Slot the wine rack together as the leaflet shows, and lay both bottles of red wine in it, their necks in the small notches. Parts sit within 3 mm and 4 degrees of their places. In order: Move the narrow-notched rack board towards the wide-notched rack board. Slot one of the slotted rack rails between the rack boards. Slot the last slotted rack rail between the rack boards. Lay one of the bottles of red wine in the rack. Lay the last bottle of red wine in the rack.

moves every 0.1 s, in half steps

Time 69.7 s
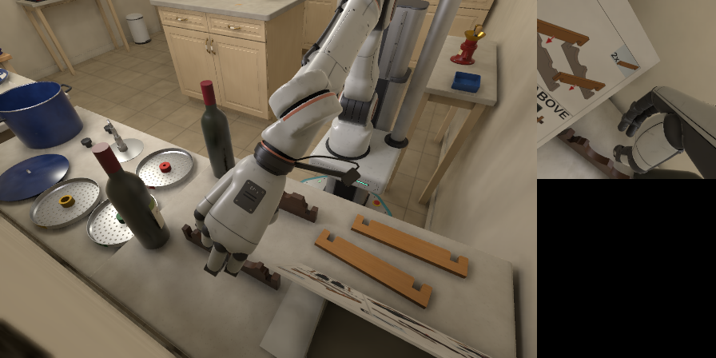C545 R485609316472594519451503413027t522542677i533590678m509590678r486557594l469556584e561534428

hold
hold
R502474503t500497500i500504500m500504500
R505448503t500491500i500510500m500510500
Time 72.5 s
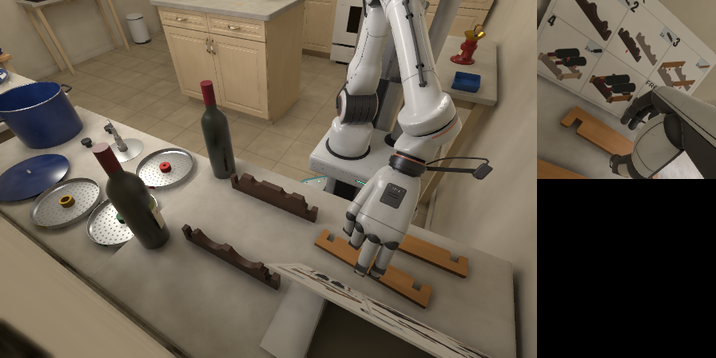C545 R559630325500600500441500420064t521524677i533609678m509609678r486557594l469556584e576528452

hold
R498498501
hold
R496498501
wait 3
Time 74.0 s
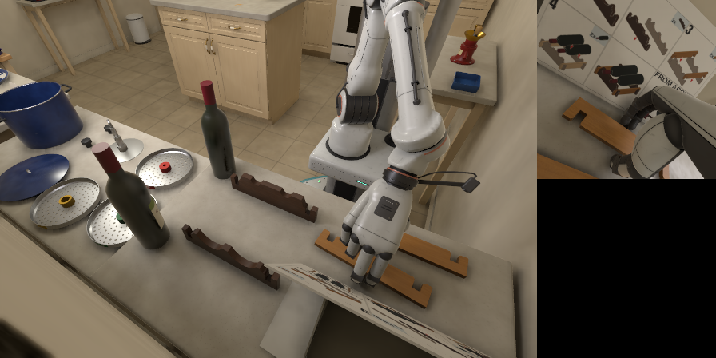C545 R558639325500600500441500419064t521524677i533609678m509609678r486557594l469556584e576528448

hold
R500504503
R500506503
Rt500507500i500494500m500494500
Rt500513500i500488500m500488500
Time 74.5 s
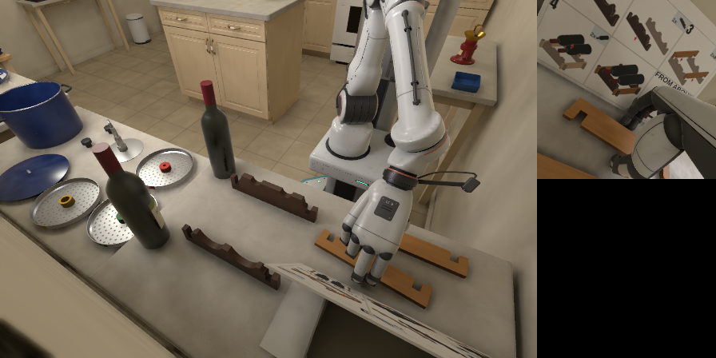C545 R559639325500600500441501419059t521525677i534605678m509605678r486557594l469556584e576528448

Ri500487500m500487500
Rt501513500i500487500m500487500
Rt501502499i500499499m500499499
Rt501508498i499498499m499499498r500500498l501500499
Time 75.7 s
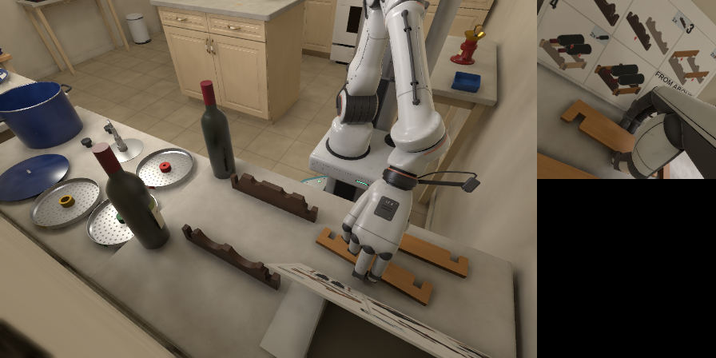C545 R559639325501600501441501419045t521530677i533597678m509597677r486558583l470558575e576528448

R497470502r499501497l500501497
R492438506
R481412512498502501500t501517497i500492499r500502498l500501498
R466408521498510504500
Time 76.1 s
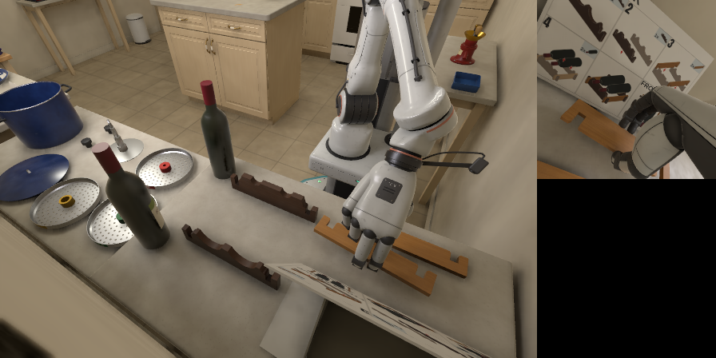C545 R556625326499600499440499420045t521531677i534597678m509597677r486559580l469560573e576528454

R451418531497522512500
R441432536496530518500i499492498m500493498r500502499
R434444536498532520500
R430454537499532521500
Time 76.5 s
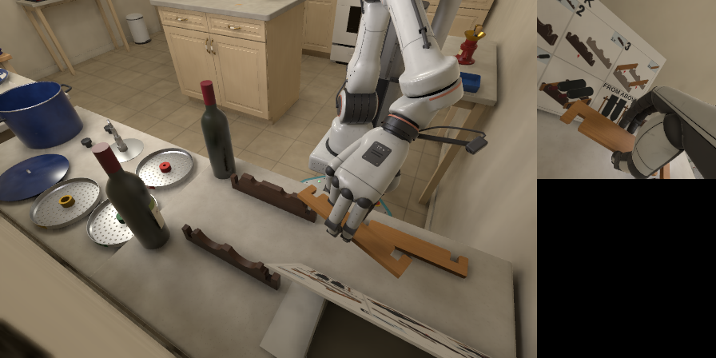C545 R542611334487599498425489435045t521531677i534597678m509597678r486561580l469560572e576528462

R429464535499532521500
R427468537496534521500
R426472535496534521500
R423474535497534522500
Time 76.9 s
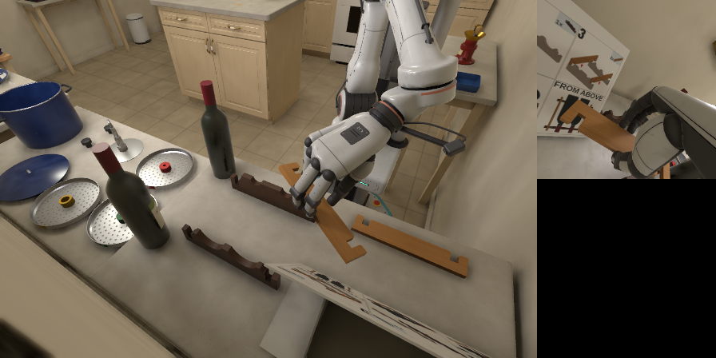C545 R526604341472596500414475455045t521531677i534597678m509597678r486561580l469560572e576528463

R423478535499534521500
R423482535499534521500
R422486533497534522500
R422490530497532522500
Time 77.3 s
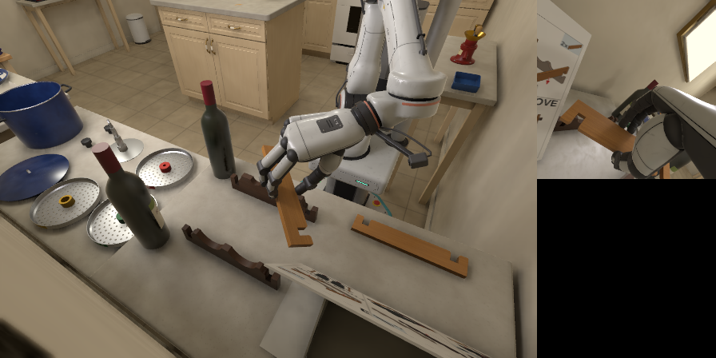C545 R508600349459591506411461478045t521531677i534597678m509597678r486561580l469560572e576528458

R422492530497532522500
R422494530498534520500
R422498530498534520500
R421504529497534522500
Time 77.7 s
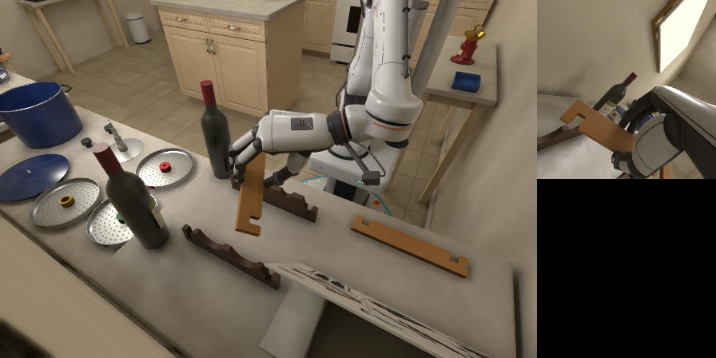C545 R491599356449585515414448501045t521531677i534597678m509597678r486561580l469560572e574528449

R423510528497534522500
R426516525497534522500
R427524524497534522500
R435538520497532522500
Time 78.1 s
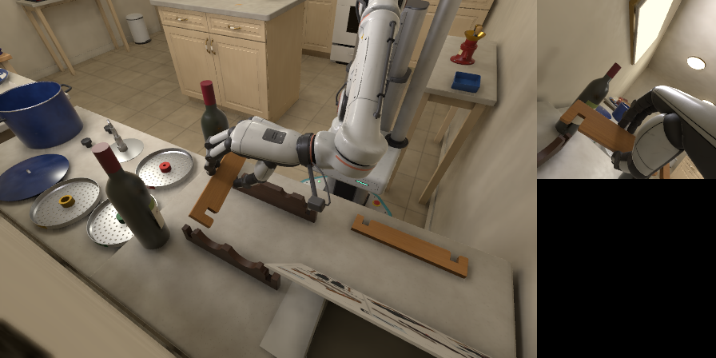C545 R475602361442577526426436522045t521531677i534597678m509597678r486561580l469560572e569531435

R445552517498530520500
R461556512498526517500
R479550506499518511500
R492534503501510507500
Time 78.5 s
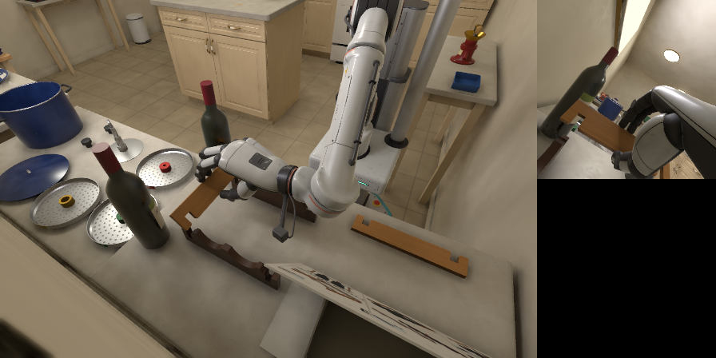C545 R467613364439571535438430535045t521531677i534597678m509597678r486561580l469560572e562538420

R497514502
hold
hold
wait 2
R502498503
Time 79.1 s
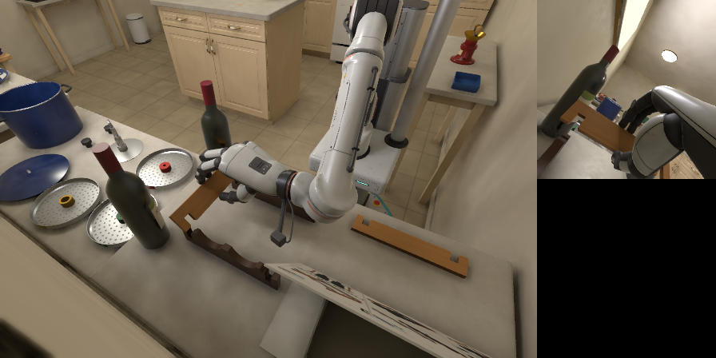C545 R467614364439571535439429535045t521531677i534597678m509597678r486561580l469560572e561539418

hold
R502498503
hold
hold
R500518500497502500500
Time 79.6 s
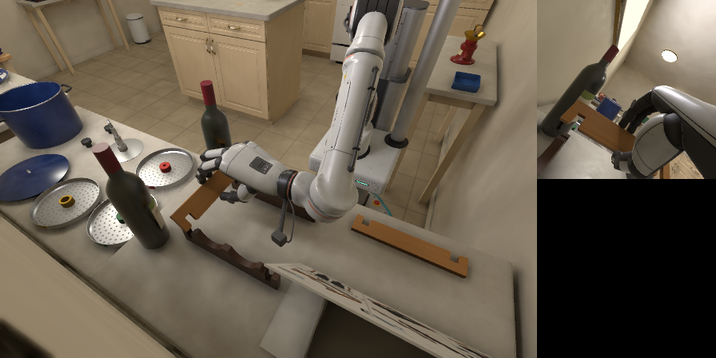C545 R468614364439571535439429535045t521531677i534597678m509597678r486561580l469560572e561539418

R500540497
R499552496499500498500
R500552497
R500548500499500498500t505516497
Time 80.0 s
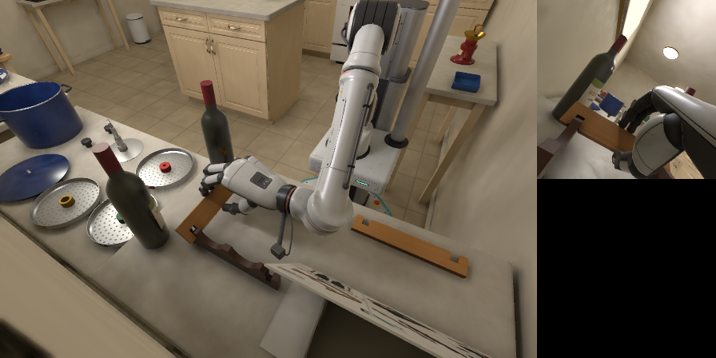C545 R467626363439571535438430536045t520532677i534597678m509598678r486561580l469560572e559542413

R500538500
R500520503
R500506503499500498500
hold
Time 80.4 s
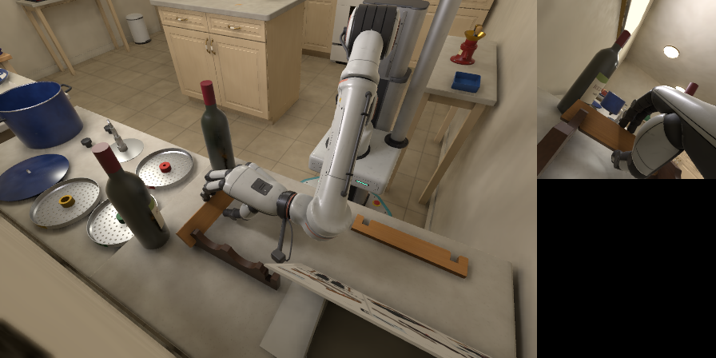C545 R468630363439572535438430536045t521532677i534598678m509598678r486561580l469560572e559544410

R500502503
Ri498490498
Rt501512498i499493499m500494499
R500500503t500504500i500497500m500498500
R498496504t500499500i501500500m500501500
Rt500499500i500501500
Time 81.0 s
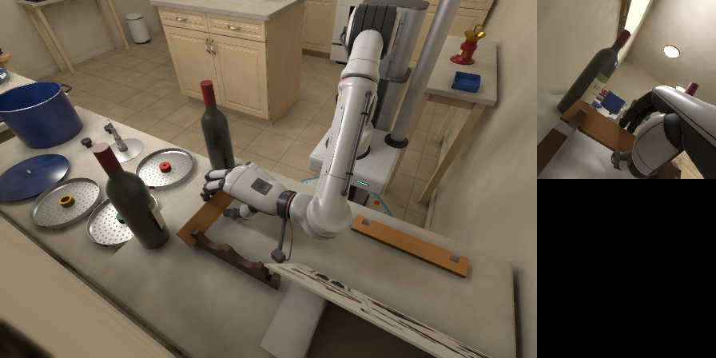C545 R468629363440572535438430536047t521531677i534599679m510599678r486561580l469560572e559544411

R500498503499500498500t500501500i500499500m500499500
R501498502494500492500t500501500i500500499m500500499
R500498503490500485500t500498500i500502500m500502500
R498496504486498475500t501494499i500508499m500507499r500498503l501498503
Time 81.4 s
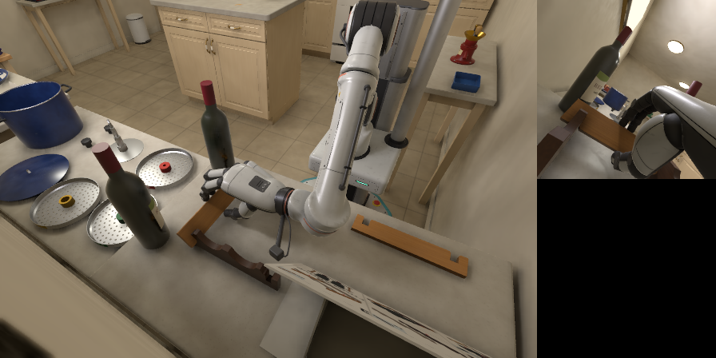C545 R468630363444576532434436539050t521530677i534600678m510601678r486561580l469560572e559542413

R494490505484498470500t500498500i499505500m499504500r500496504l501497504
R493486508481500466500t500501500i499502500r500497504
R492484506479500466500t500503500i500498500m500498500r500497504l501497504
R490486510480500468500t500502500m500498500r500500508l501497504
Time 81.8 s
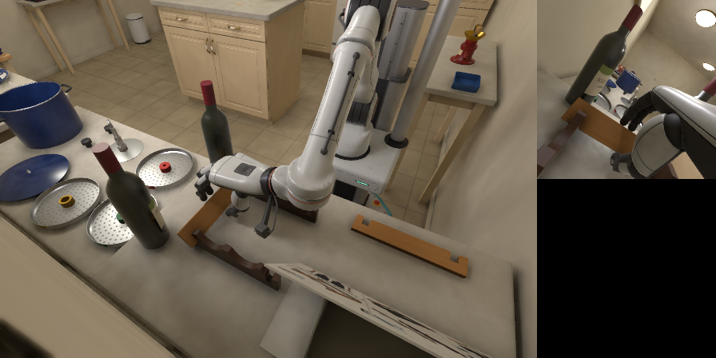C545 R467629363464591521421459546055t521528677i534605678m509605678r486557585l469556577e559537422

R489488511481498466500t500503500i500497500m500498500r500500509l501499508
R487494510483498468500t500505500i500495500m500496500
R487500510482500471500t500501500i499500500m500500501l500501503
R491504507486500478500t500504500i500498500m500498500r500501499l500501500
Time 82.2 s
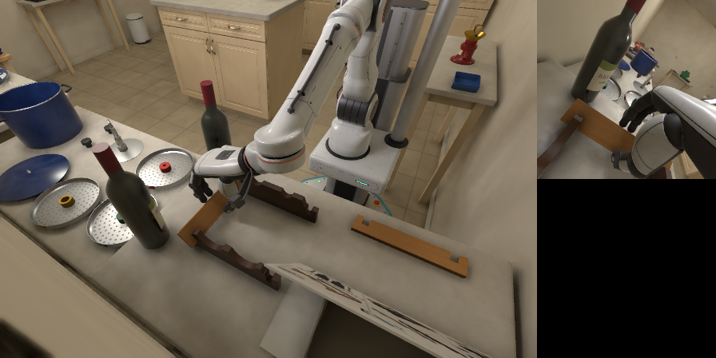C545 R466629364488599508414485550048t522532677i534601678m509601678r486557594l470555585e558535429

R494502505490500487500t500501500i500498500m500498500r499500500l500501500
R498498504495500494500t500504499m500497499
R500498503t500509498i500495499m500495499r500500497l501501497
Rt499500500i500499500m500499500r501500500l501500500
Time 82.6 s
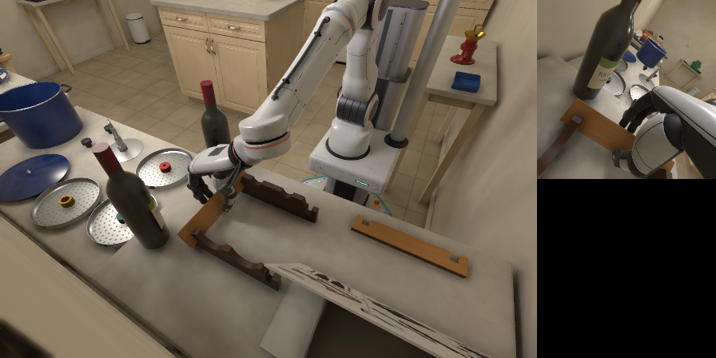C545 R465629364494600503414494550040t522537676i534598678m509598677r486557593l470556584e557534431

Rt500497501i500501500r500500501
Rt500498501i500499501m500499501
R503498500t500503500i500496500m500496500l500500501
R506496501501498502500t500505500i500495500m500495500
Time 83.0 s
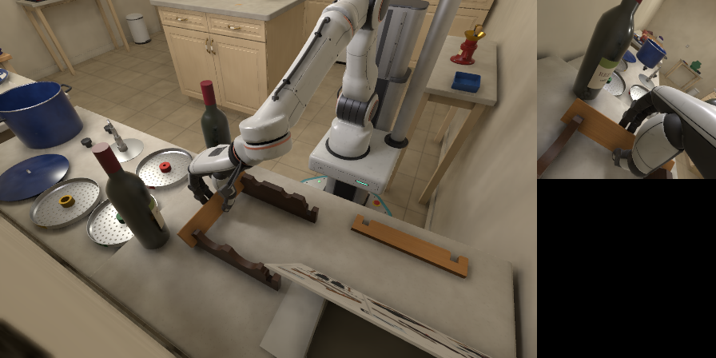C545 R465629364494600503414493550038t521537676i534596678m509596678r486557594l470556584e557534430

Rt500504500i500494500m500495500
R501496502t500503500i500499500m500495500
Rt500504500i500501500m500495500
R501498502m500499500
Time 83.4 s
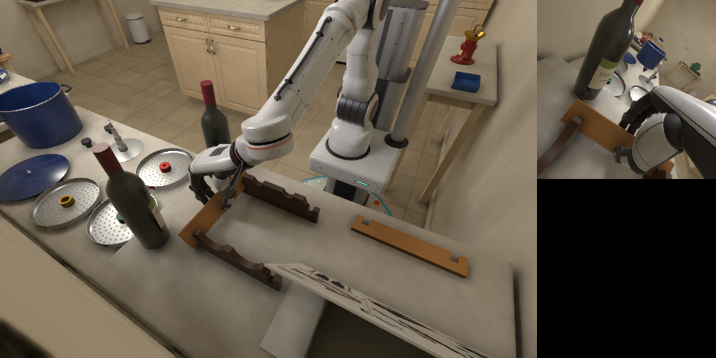C545 R466629364493600504413492549029t522542676i534593678m509590678r486557594l470556585e557534431

Rt500504500
Rt500504500
Rt500504500
Rt500504500
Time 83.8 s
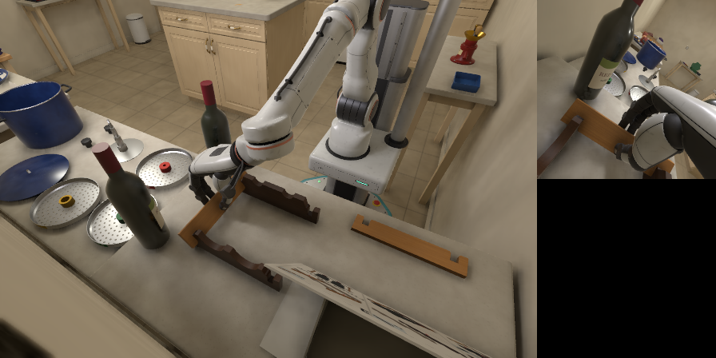C545 R466629364493600504413492549025t522546677i534594678m509591678r486557594l470556585e558534431

Rt500504499i500496499m500496499r500500499l500500499
Rt501516494i499490497m500490496r500501496l500500497
Rt503527490i498485496m499485494r500500496l501500496
Rt503525490i498487496m499487494r500500496l501501496
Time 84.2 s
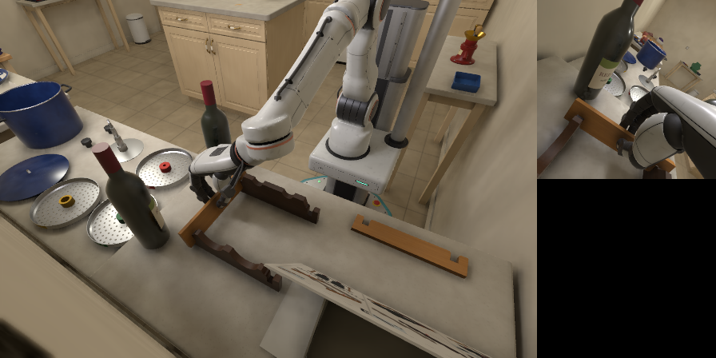C545 R466629364494600504413492549009t522556674i533586676m509585676r486557590l470556582e558534431

Rm499487495r500500496l501501496
Rt502521491i499490497r500501496l501501497
Rt502522491i499489497r500501496l501501497
Rm499487495r500501496l500501497
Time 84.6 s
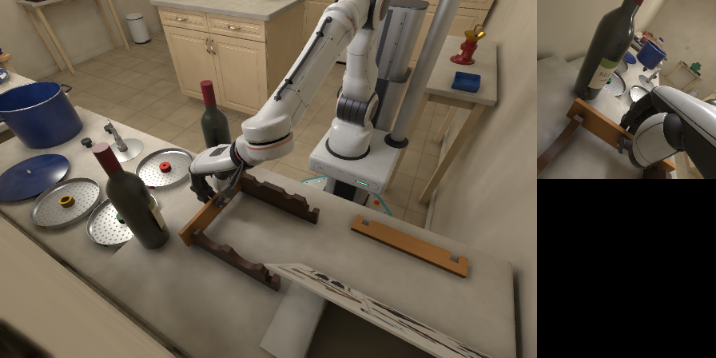C545 R466629364494600504413492549007t522556674i533585676m509584676r486558585l470557577e558534431

Rt502523491i498489497r500501496l500501497
R503498500503502508500
R504498499507502512500t502525490i498488496m500487494r499501497l500501497
R504504499507500512500
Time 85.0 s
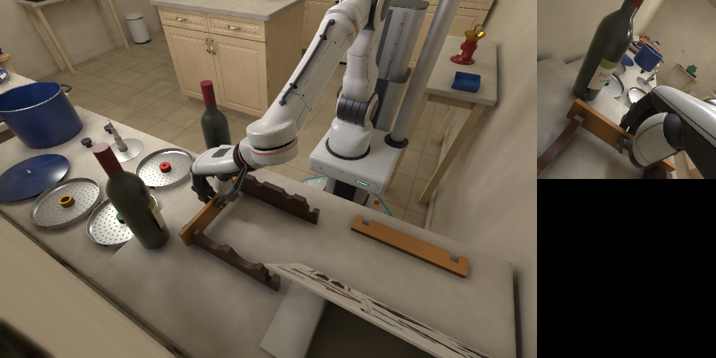C545 R466629364489599507414487550007t522556674i533584677m508584676r486559581l469559574e558535430

R504512499m500486495r499502498
R503522500502500503500
R501526502t501519493i499491497m499490496
R500516503t500507498i500497499m499497498r500499500
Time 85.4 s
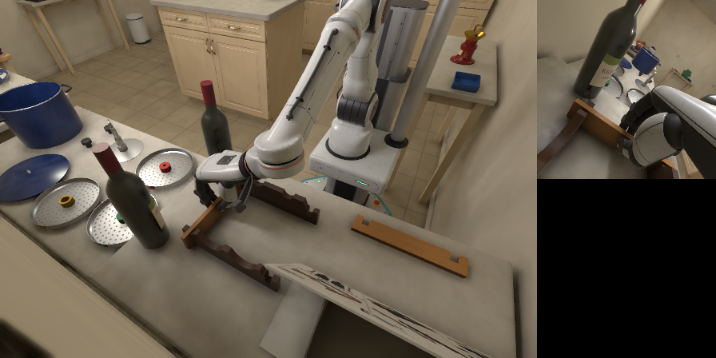C545 R466633363485599509415483549007t522556674i533584676m509583677r485560580l469559572e557535428

R500504503t500499500i500501500m500501499
Ri500502500m500501499
Rt500498500i500502500m500502500
Rt500498500i500502500m500502500
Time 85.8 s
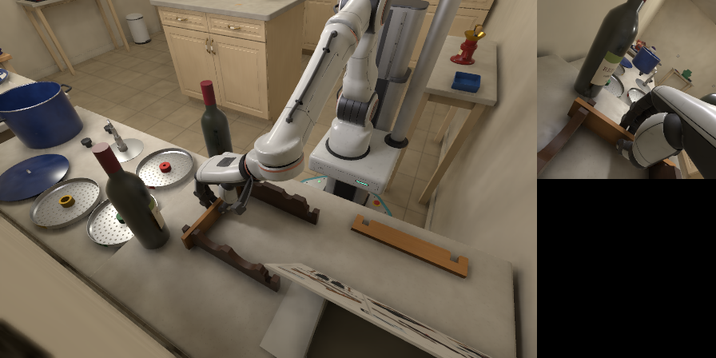C545 R466634364485599509414483549012t522553675i533587677m509586677r486559580l469559572e557535427

Rt500498500i500502500m500502500
Ri499500500m500501500
Rt500494501i500500501m500501501r500497504l501498505
Rt500493501i501501501m500502501r500498509l500498505
Rt500494501r500499507l501498508
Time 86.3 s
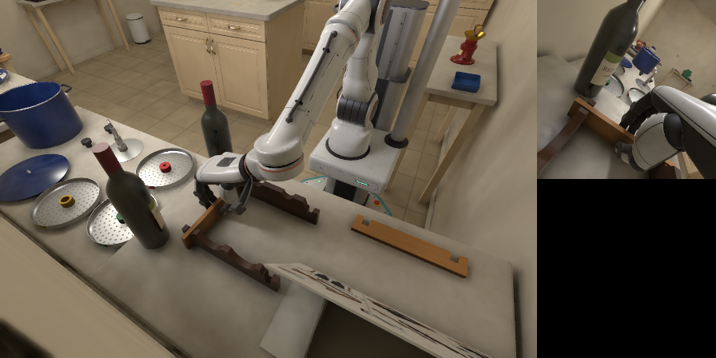C545 R466634364485599509414483549021t522546676i533588678m509588677r486557586l469557577e557535427

Rr500500504
Rt500498500i500501500r500500503l500501504
R501494502t500499500m500501500r500500503l500500503
R501472502r500500503
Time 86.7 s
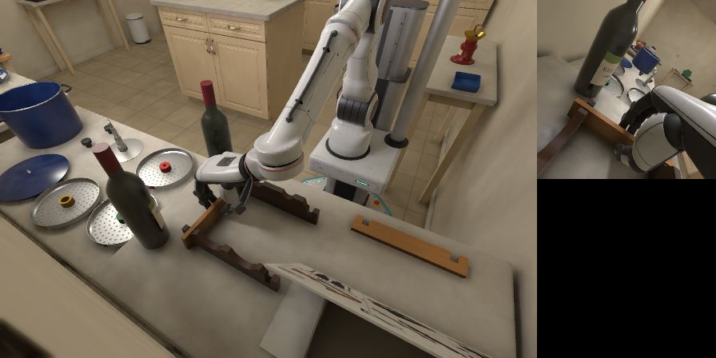C545 R466633364486599509414483549024t521544676i534589678m509589678r486557591l469557583e557535428

R501446502498502501500t500496500i500504500m500504500r500500503
R510434503494506499500t500490500i500510500m500509500l501499501
R524436502488514497500t500485500i500514500m500514500
R547446499484522495500t500484500i500515500m500515500
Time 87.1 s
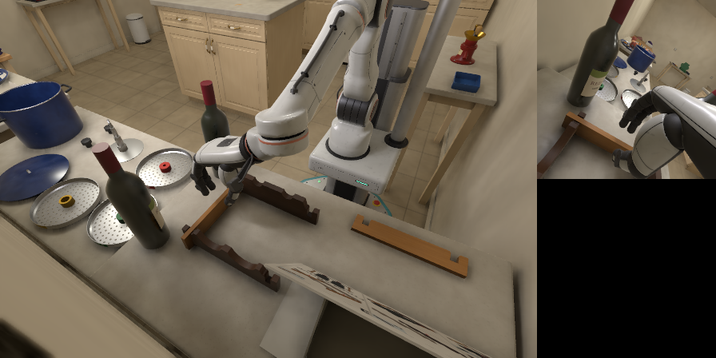C545 R470620363487599503418487556050t521531676i534602678m509602678r486557593l470555584e560533432

R570458496481528495500
R588468492479532493500
R597472491481532492500
R603476488483532491500
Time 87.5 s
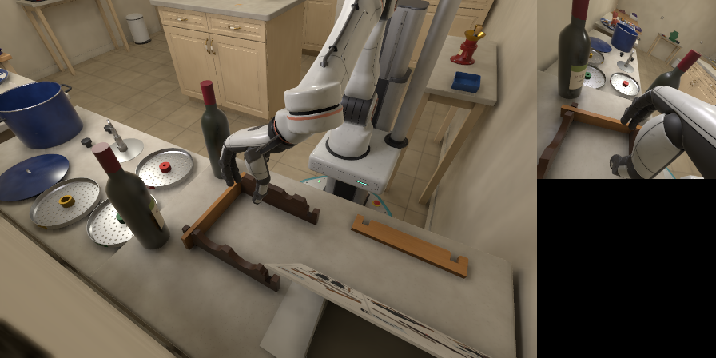C545 R489613360489599491434500575064t521524676i534609678m509609678r486557593l470555584e565531436

R607482485483534491500
R609486483484534490500
R609490483487534490500
R610494482489534489500
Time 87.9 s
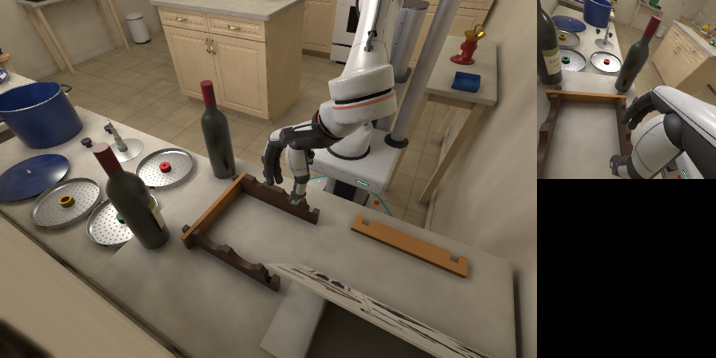C545 R513610356490598482455512589065t521523676i534609678m509609678r486557593l470555584e569530438

R610498482490534487500
R609502481493536488500
R608506479495536487500
R608510476496536488500
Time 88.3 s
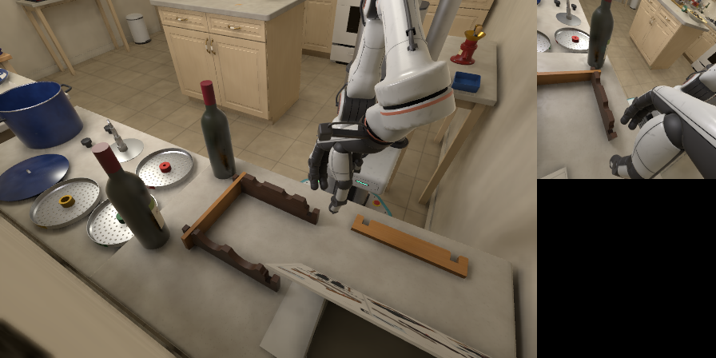C545 R536610351492597479482519596065t521523676i534609678m509609678r486557593l470555584e572531435

R608514476497536487500
R606518476500536487500
R603520476500536487500
R597526475503534488500
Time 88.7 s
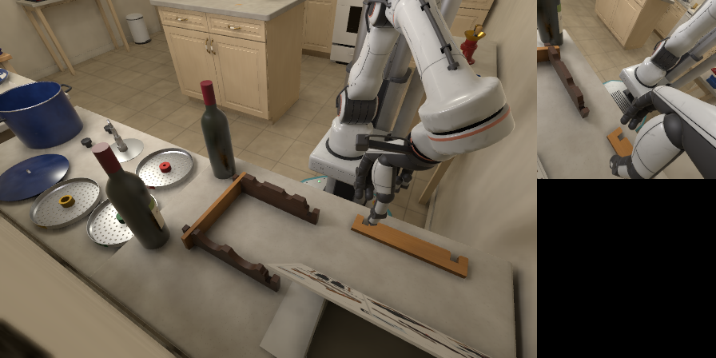C545 R559614345492598482510519598065t521523676i534609678m509609678r486557593l470555584e574533428

R594530475506534488500
R589536474510536487500
R580538476510536487500
R567544475511532489500
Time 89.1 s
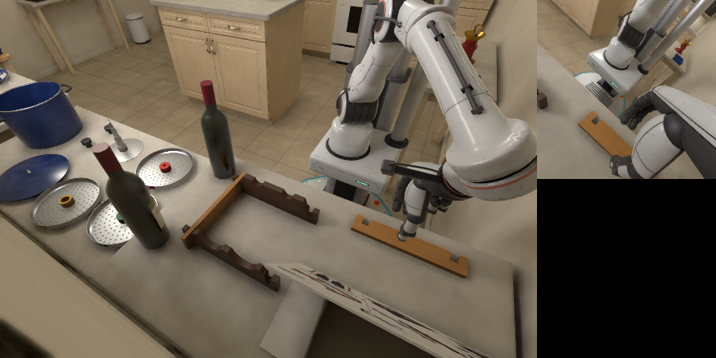C545 R578622340495600491537510592065t521523676i534609678m509609678r486557593l470555584e575538417

R552544479511530489500
R533538487511524491500
R513526495508516494500
R504512499
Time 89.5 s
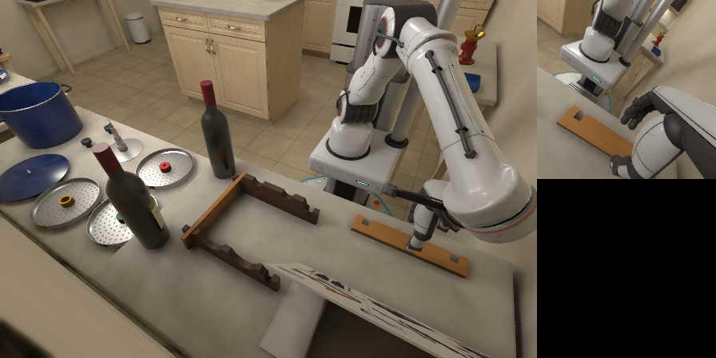C545 R584629337499600500551500586065t521523676i534609678m509609678r486557593l470555584e575543408

R500504503499502496500
R500500503
hold
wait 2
R497498502
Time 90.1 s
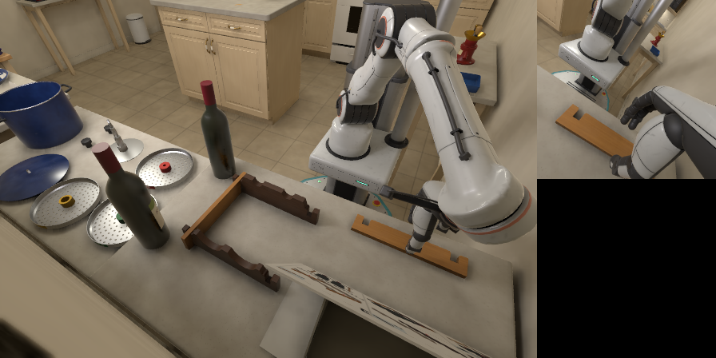C545 R585629337500600500551500586065t521523676i534609678m509609678r486557593l470555584e575543408

hold
hold
hold
R495512504
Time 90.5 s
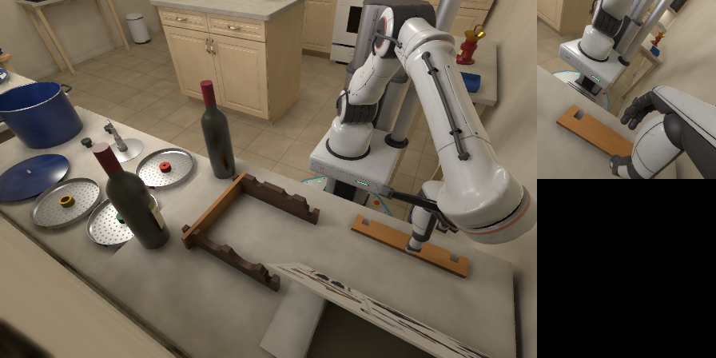C545 R584629337500600500551500586065t521523676i534609678m509609678r486557593l470555584e575543408

R491526505
R490532503501500502500
R492530503
R495528504
